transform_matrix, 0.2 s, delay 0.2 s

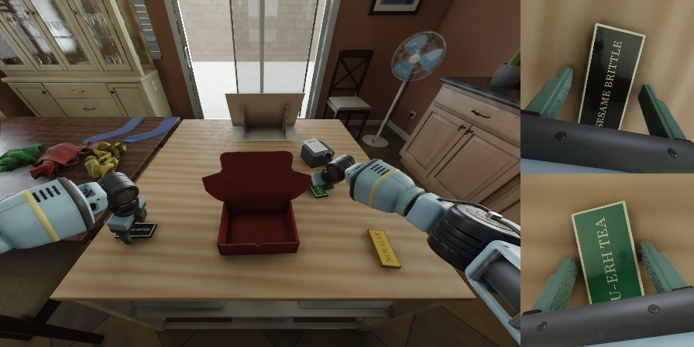R 733 -240 15, 48 11 -87, 22 -98 0, 73. L 519 430 17, 0 25 -97, 100 2 0, 76. Base. Head 0 42. Camera 204 0 559, 74 0 -67, 0 -100 0
right matrix: 0.851 0.216 0.480 0.733 0.188 -0.976 0.106 -0.240 0.491 0.000 -0.871 0.015; gripper: 0.073
left matrix: -0.018 1.000 -0.004 0.519 0.967 0.018 0.252 0.430 0.253 0.000 -0.968 0.017; gripper: 0.076
base: 0.000 0.000 0.000
head: 0.001 0.733

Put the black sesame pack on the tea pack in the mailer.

right matrix: 0.850 0.216 0.480 0.733 0.191 -0.976 0.101 -0.241 0.491 0.006 -0.871 0.014; gripper: 0.069
left matrix: -0.018 1.000 -0.005 0.519 0.967 0.019 0.253 0.430 0.253 0.000 -0.967 0.017; gripper: 0.070
head: -0.001 0.734
